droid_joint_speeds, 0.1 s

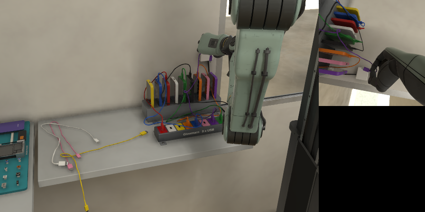R joints 101 19 97 41 -52 -102, 45 -716 1110, -25 -85 -46, 91 -37 17, 0, tips 20 50 128, 26 61 130, 8 54 75, -14 52 67. Torso joints 757. Camera 285 672 1612, -2 -88 -47, -100 3 -1

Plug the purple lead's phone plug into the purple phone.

[0.08, 0.16, -0.68, 0.63, 0.24, -1.09, 1.00, 0.000, 0.000, 0.000, 0.000, 0.000, 0.000, 0.000, 0.000, 0.000, 0.000, 0.000, 0.000, 0.000]
